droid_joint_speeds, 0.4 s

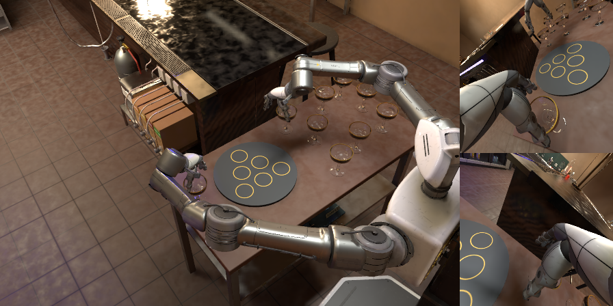R joints 79 52 -61 82 -119 76 -128, 744 -174 192, 0 0 -100, 100 -9 0, 103, tips 9 -8 133, 25 110 136, 7 111 135, -11 112 131. L joints 84 56 -97 52 -33 58 108, 765 263 149, 0 0 -100, -40 92 0, 104, tips 9 9 133, 25 -111 135, 6 -111 135, -11 -112 131. Torso joints 616. Base. Camera -78 864 1368, 50 -46 -73, -72 -69 -5

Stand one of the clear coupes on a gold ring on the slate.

[-0.20, 0.21, 0.01, -0.20, 0.07, -0.30, -0.31, 0.01, 0.000, 0.000, 0.000, 0.000, 0.000, 0.000, 0.000, 0.000, 0.000, 0.000, 0.000, 0.000, 0.00, 0.00, 0.00, 0.00, 0.00, 0.00, 0.00, 0.01, 0.000, 0.000, 0.000, 0.000, 0.000, 0.000, 0.000, 0.000, 0.000, 0.000, 0.000, 0.000, 0.000, 0.000, 0.000, 0.000]
